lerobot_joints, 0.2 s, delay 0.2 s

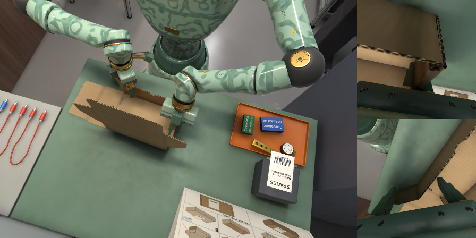R joints 77 28 -86 115 104 -113 168, 404 -77 842, 3 0 -100, 71 71 2, 90. L joints 100 30 -124 113 59 -73 125, 513 136 811, 52 -1 -85, 1 100 -1, 9. Torso joints 279. Base. Camera 741 188 1591, -34 -6 -94, -33 94 6
{"right_j1.pos": 77.0, "right_j2.pos": 27.9, "right_j3.pos": -85.5, "right_j4.pos": 115.0, "right_j5.pos": 104.2, "right_j6.pos": -113.1, "right_j7.pos": 167.9, "right_grip.pos": 82, "left_j1.pos": 100.4, "left_j2.pos": 30.3, "left_j3.pos": -124.4, "left_j4.pos": 113.3, "left_j5.pos": 59.4, "left_j6.pos": -72.5, "left_j7.pos": 125.2, "left_grip.pos": 8, "t1.pos": 279.1, "forward.pos": 0.0, "left.pos": 0.0, "turn_left.pos": 0.0}

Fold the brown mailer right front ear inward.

{"right_j1.pos": 76.1, "right_j2.pos": 30.3, "right_j3.pos": -83.0, "right_j4.pos": 109.8, "right_j5.pos": 103.5, "right_j6.pos": -111.5, "right_j7.pos": 159.3, "right_grip.pos": 82, "left_j1.pos": 99.6, "left_j2.pos": 30.2, "left_j3.pos": -124.5, "left_j4.pos": 112.6, "left_j5.pos": 58.7, "left_j6.pos": -71.9, "left_j7.pos": 125.2, "left_grip.pos": 4, "t1.pos": 279.2, "forward.pos": 0.0, "left.pos": -0.1, "turn_left.pos": 0.0}
